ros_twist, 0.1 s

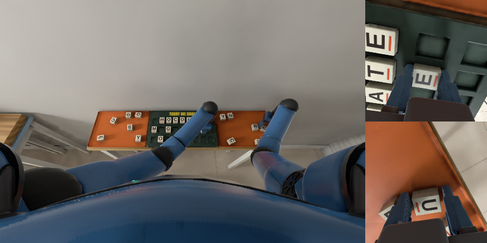R 480 -511 29, 0 0 -100, -38 -93 0, 47. L 461 -129 35, 0 0 -100, -100 0 0, 37. Base. Head 0 62. Camera 94 0 821, 47 0 -88, 0 -100 0

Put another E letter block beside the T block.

right_twist: {linear: {x: 0.000, y: 0.000, z: 0.000}, angular: {x: 0.00, y: 0.00, z: 0.00}}
right_gripper: {position: 0.007}
left_twist: {linear: {x: 0.000, y: 0.000, z: 0.000}, angular: {x: 0.00, y: 0.00, z: 0.00}}
left_gripper: {position: 0.050}
cmd_vel: {linear: {x: 0.000, y: 0.000}, angular: {z: 0.00}}
head: {pan: 0.00, tilt: 0.00}
